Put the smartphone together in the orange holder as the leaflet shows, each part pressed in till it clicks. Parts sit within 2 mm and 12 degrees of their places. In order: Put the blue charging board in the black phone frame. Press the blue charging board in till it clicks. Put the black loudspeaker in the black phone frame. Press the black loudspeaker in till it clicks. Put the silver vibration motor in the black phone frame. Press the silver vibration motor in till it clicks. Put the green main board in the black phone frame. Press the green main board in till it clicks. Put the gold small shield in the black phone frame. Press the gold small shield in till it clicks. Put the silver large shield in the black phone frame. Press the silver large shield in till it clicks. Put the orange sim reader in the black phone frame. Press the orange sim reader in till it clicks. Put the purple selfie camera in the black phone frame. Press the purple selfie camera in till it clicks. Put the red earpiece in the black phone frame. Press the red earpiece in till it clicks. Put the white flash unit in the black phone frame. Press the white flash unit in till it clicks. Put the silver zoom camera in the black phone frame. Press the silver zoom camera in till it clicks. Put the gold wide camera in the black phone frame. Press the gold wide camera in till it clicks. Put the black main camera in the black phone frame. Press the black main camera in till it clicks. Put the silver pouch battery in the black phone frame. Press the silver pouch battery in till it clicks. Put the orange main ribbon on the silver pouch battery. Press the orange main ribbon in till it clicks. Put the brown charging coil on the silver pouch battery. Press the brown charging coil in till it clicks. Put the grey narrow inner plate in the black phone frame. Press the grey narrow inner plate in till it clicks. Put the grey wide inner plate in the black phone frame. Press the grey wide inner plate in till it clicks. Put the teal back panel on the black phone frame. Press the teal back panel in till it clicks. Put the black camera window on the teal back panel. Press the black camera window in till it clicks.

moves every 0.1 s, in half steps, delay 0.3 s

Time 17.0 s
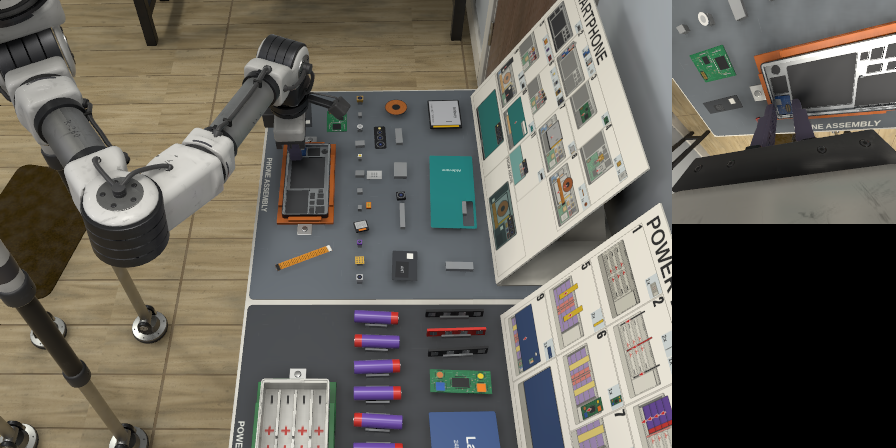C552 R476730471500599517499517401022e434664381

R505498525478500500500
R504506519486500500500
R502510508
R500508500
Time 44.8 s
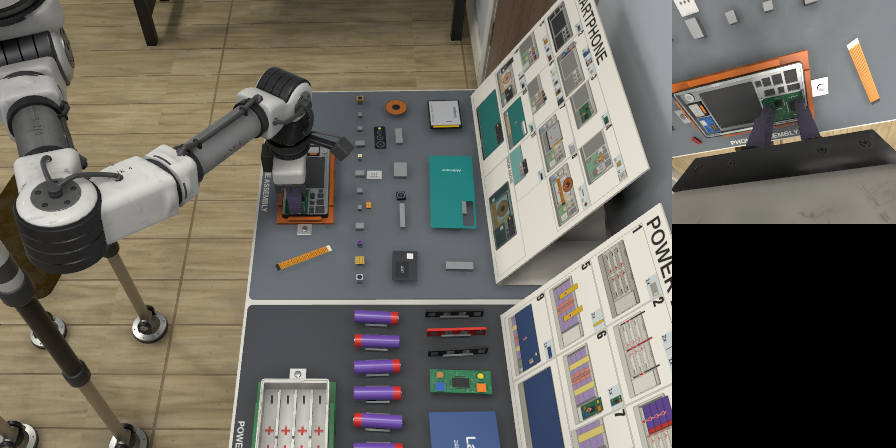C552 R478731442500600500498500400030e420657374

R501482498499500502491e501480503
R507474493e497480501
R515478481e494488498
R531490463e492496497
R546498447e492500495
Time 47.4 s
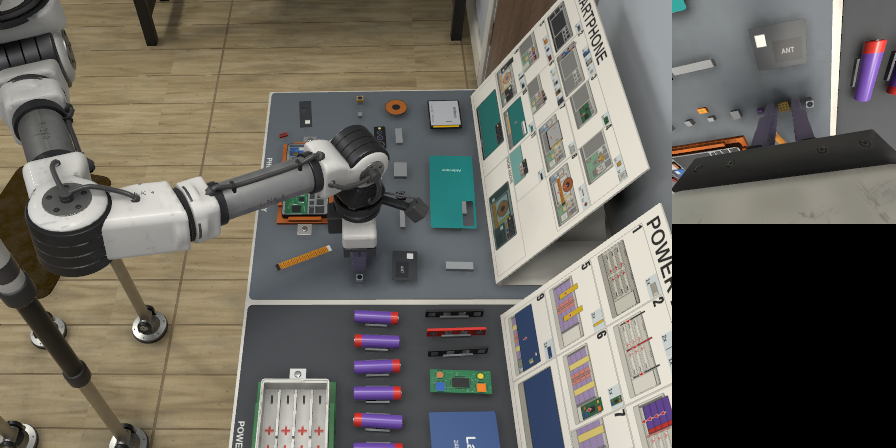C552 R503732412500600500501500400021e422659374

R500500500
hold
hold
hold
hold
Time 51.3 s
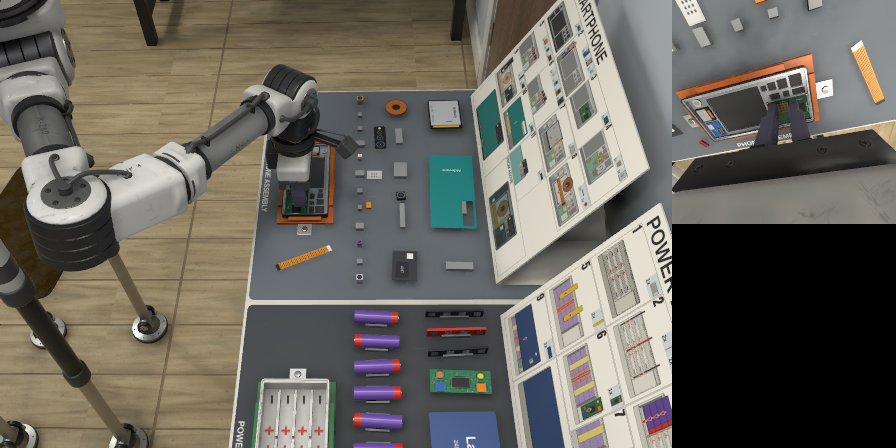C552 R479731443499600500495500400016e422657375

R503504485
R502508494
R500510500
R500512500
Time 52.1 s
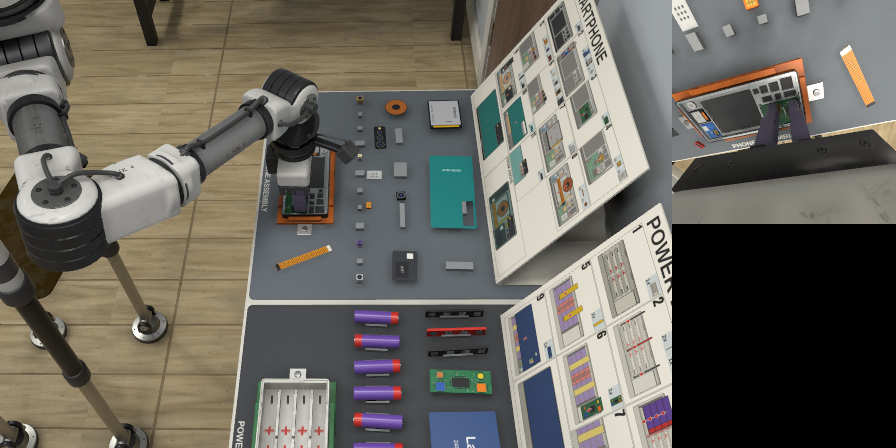C552 R479731441500600500495500400016e420656374

hold
R500498500
R502482501497500501511
R512476508
R526480515
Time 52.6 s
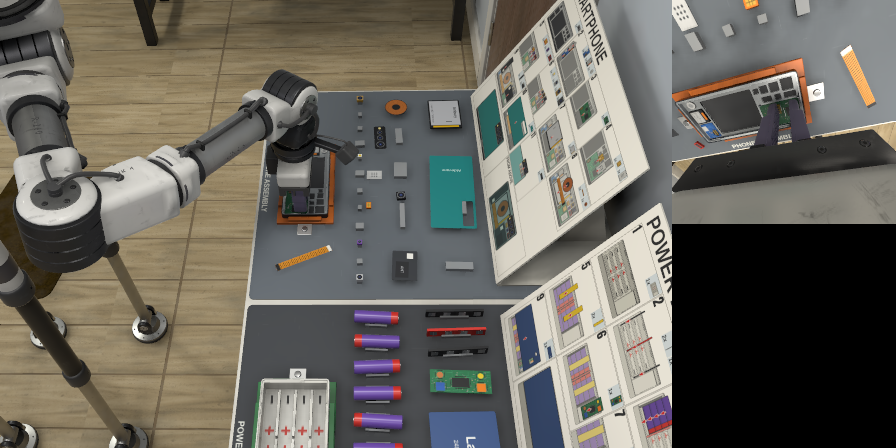C552 R479731441500600501495501400016e420656374

R552492526e550496523
R574498541500498500500e572500537
R589500550e586504551
R594500554e584510554
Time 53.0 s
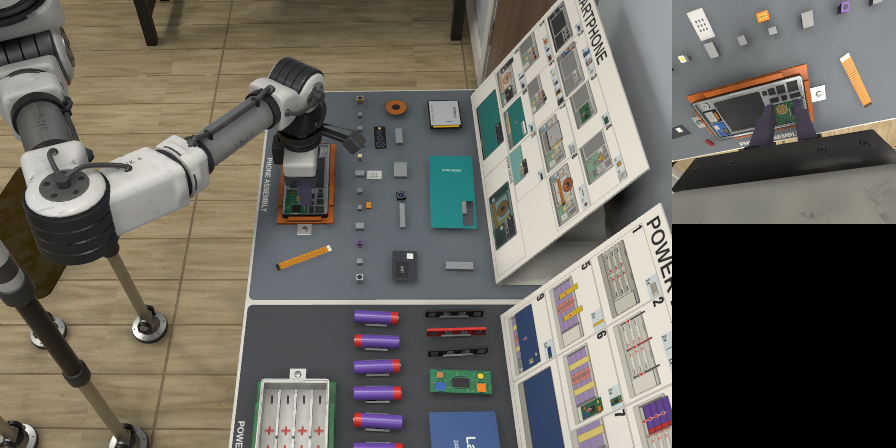C552 R483727443500600500495500400027e423655375

R587500549e576508556
R572502539
R546510525
R523518512501500498500
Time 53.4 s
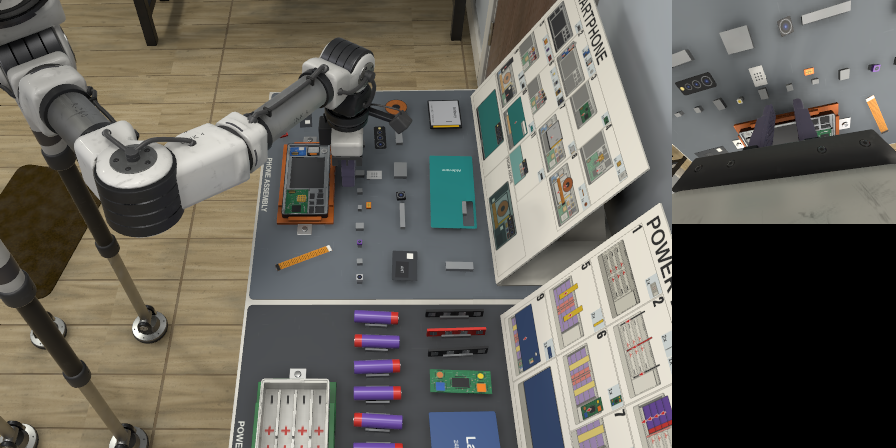C552 R504727454499600500496500400027e444656388

R507514504
hold
hold
hold
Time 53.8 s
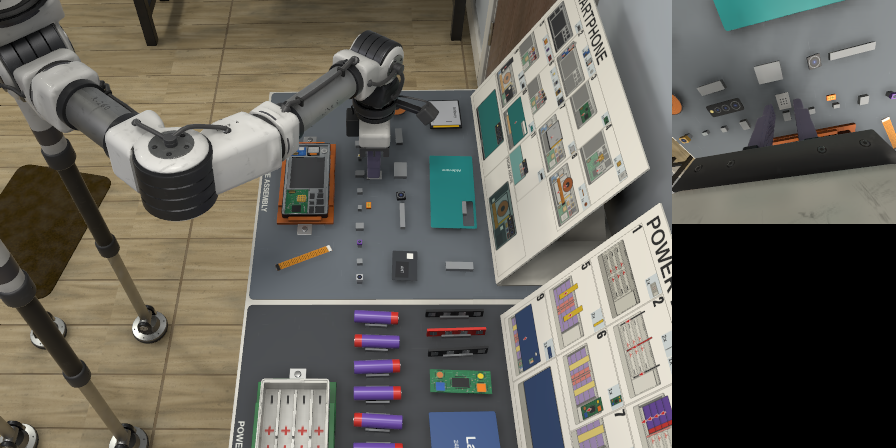C552 R510729458499600500496500400027e449658393

hold
R501510498
R500520500
R500520500
R500516500
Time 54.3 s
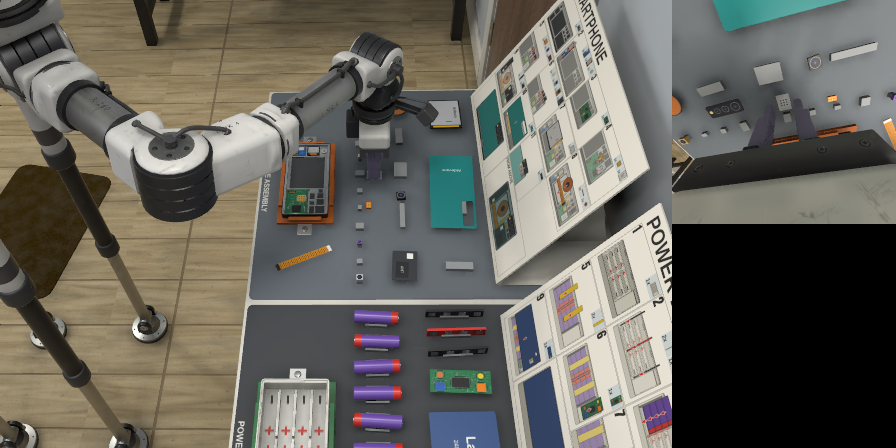C552 R510730458500600500496500400027e449659392

R500510500
R502506501
R502504501
R500504500500500500488
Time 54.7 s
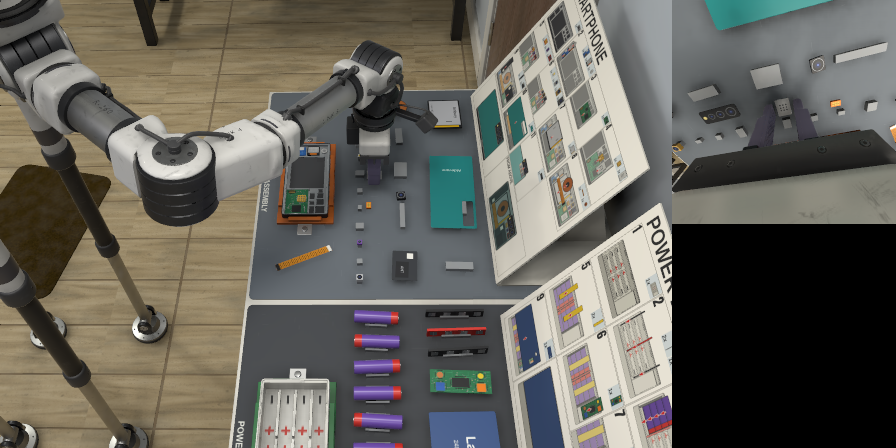C552 R510734458500600500496500400027e449661393

hold
hold
hold
hold
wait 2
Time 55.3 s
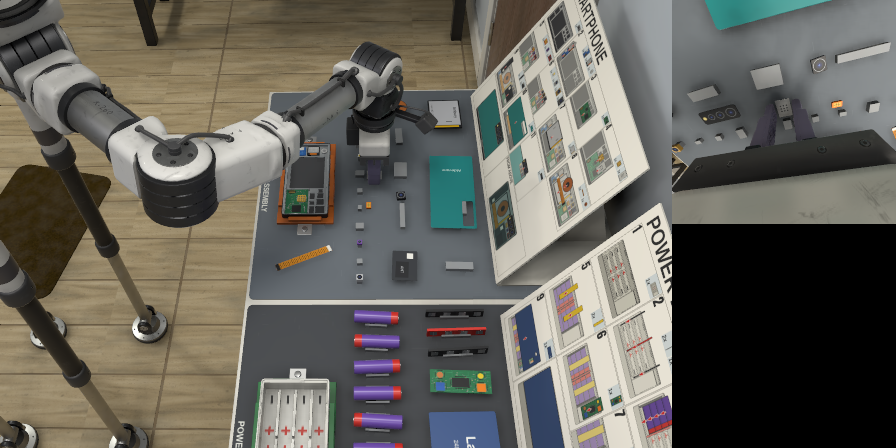C552 R510734458500600500496500400018e449661393

R501502498500500500496
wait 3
R500488500
R500476500e498482499
R497470498e495476497
R488472492497500501500
R467482481
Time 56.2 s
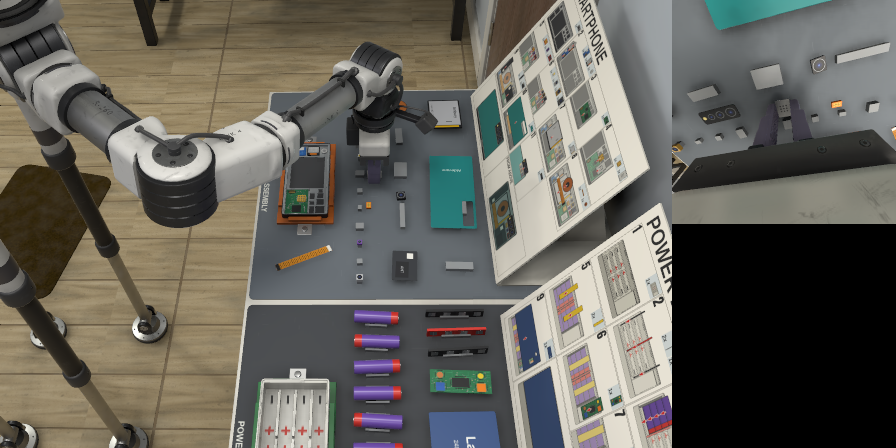C552 R510733458500600500496500400018e449661392

R447488468494500501500
R428496456494500501500
R421498453493498500500e438480455
R417500451492498502500e436476459
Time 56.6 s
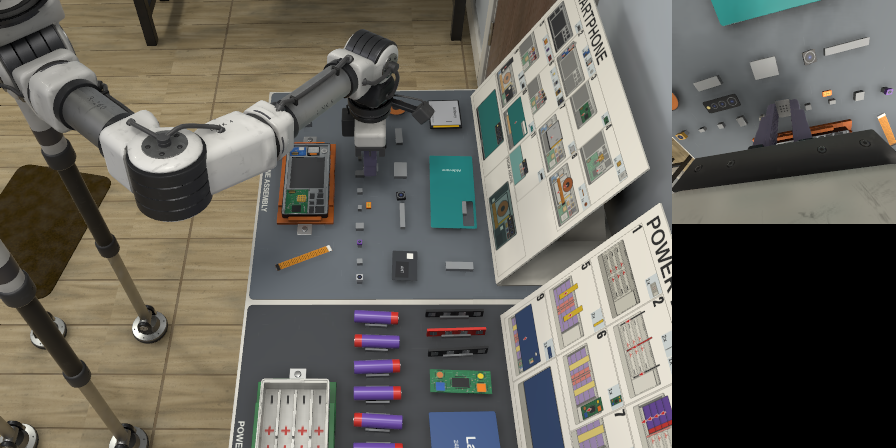C552 R507728456500600499496499400018e446657390

R417500451492500502500e434478462
R426502457493500503500e440484468
R440502464494500501500
R460506477
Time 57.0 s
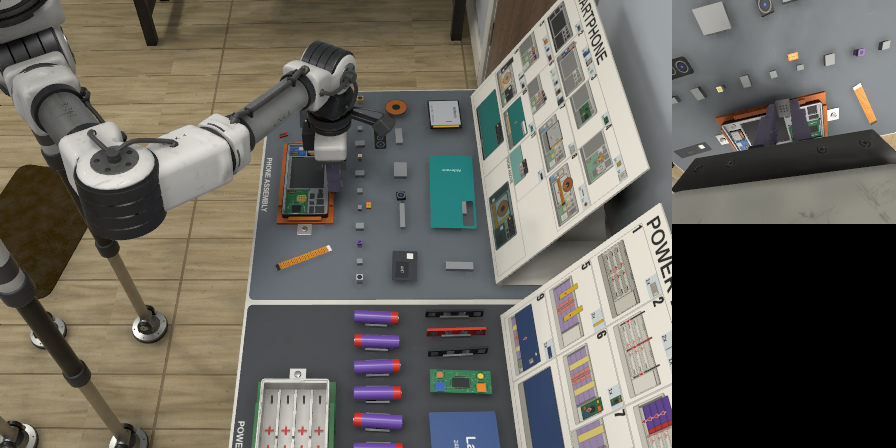C552 R489727445500600493497493400018e430652379

R479510489
R493508496
hold
hold
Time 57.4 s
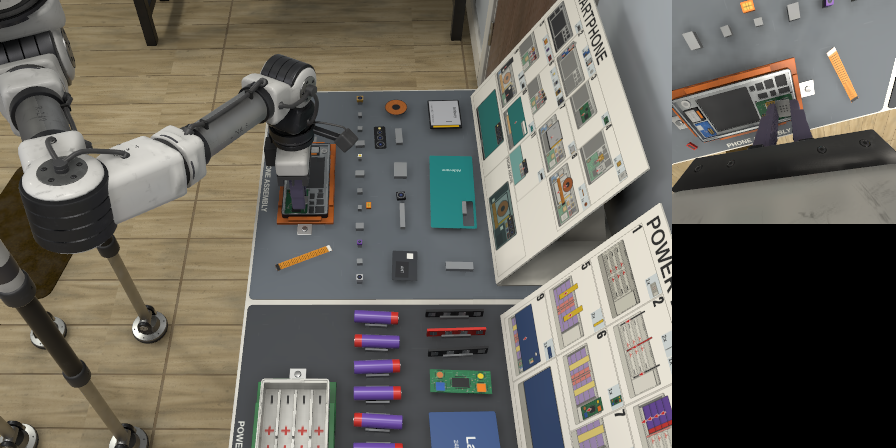C552 R478728439500600490497490401018e422651375

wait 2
R498504499
R497508501
R497508501
R500506500
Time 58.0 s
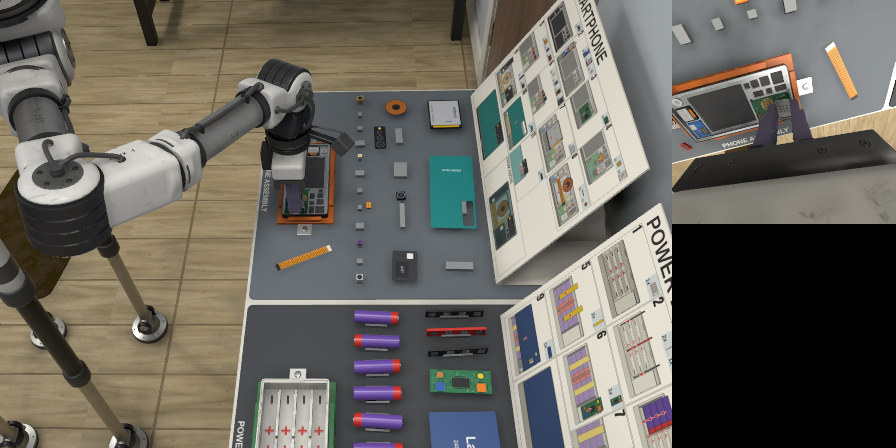C552 R477728438500600490497490401018e422651375

hold
R500502500500498500510
R500500500500498500503
hold
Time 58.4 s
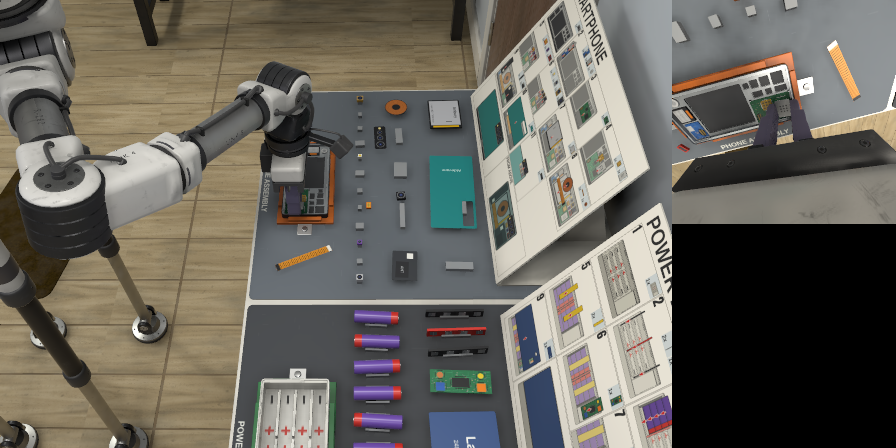C552 R477730438500600490497490401018e422652375

R500500500
hold
hold
hold
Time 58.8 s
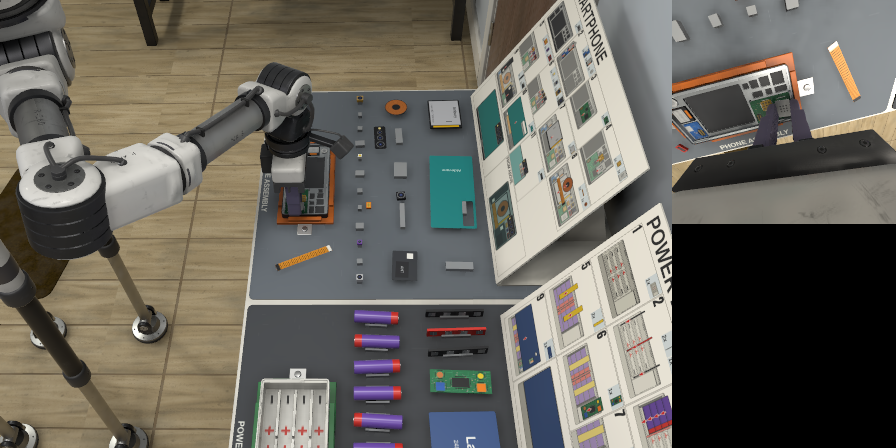C552 R477730438500600490498490401018e422652375

hold
R500496500504500500500
R501492498510500499500
R500494486514500500500
R500500474514500500500
R501506479
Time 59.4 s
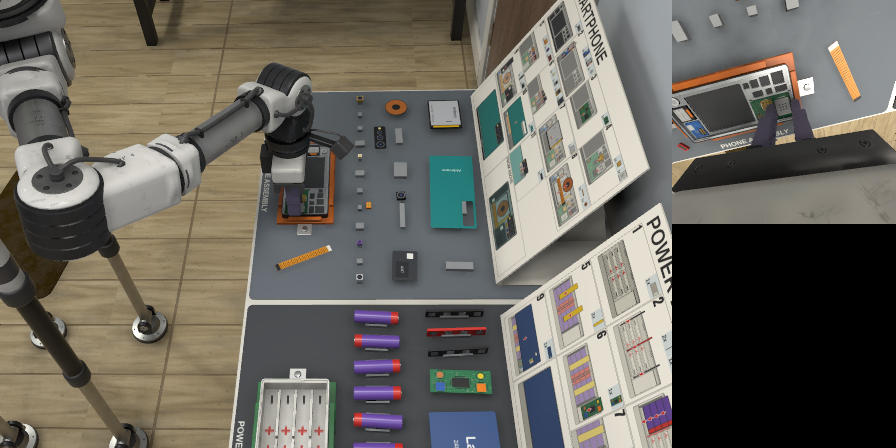C552 R477730438500600492498492400021e421652375

R500512493
R500514500
R500512500
R500516500
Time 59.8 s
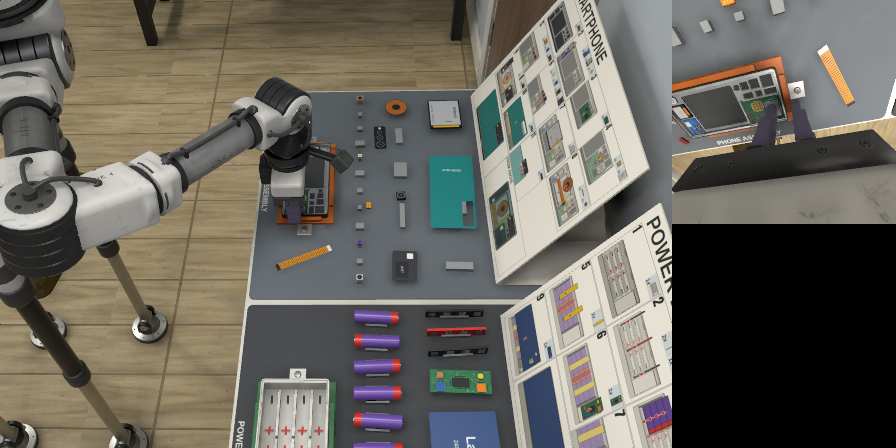C552 R477730434500600500498500400021e414655372

R500520500
hold
hold
R500500500e502490501
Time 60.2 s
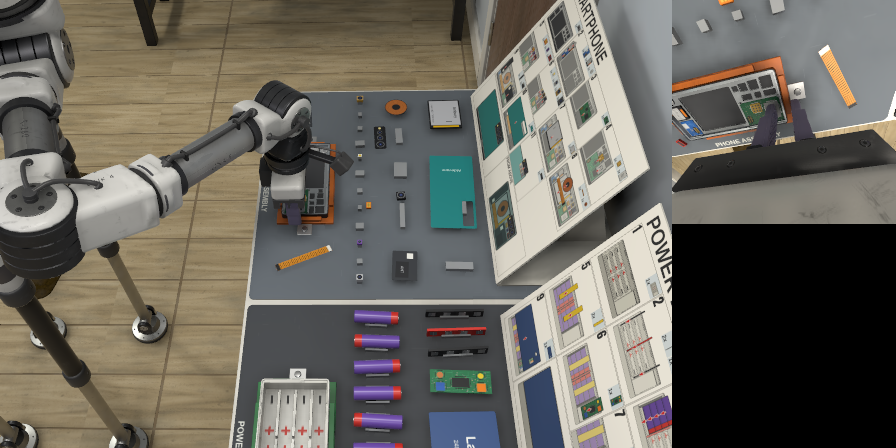C552 R477731434500600500498500400021e414656371

R502482501e504480505
R512476503
R526480507500502500500
R553492510
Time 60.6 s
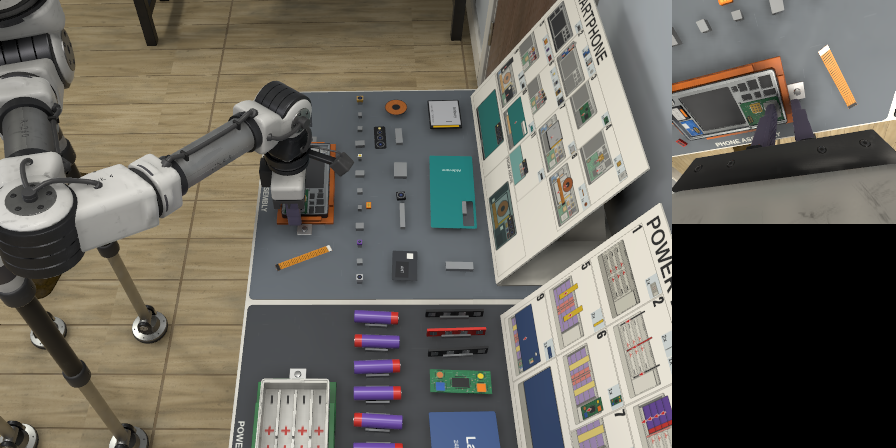C552 R478730434500600500498500400021e414654372

R577498514
R592500516e577504535
R595500519e578502541
R589500517
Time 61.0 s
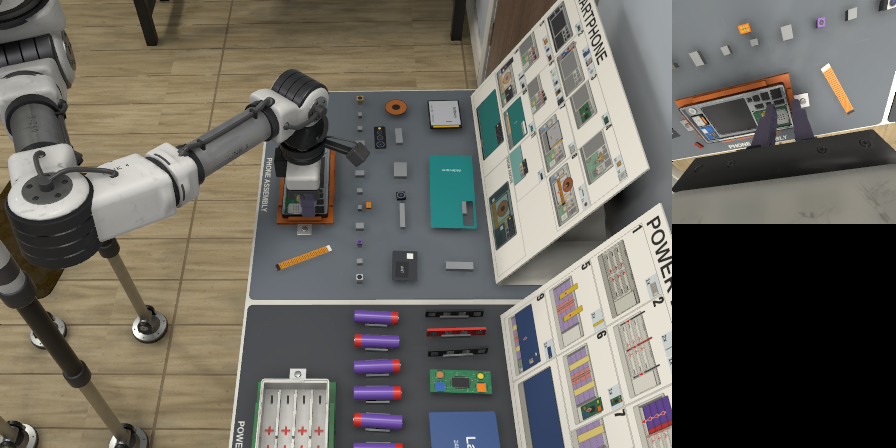C552 R485727436499600500497500400021e419654374

R574502514
R549508508499502497500
R524514504
R509512501
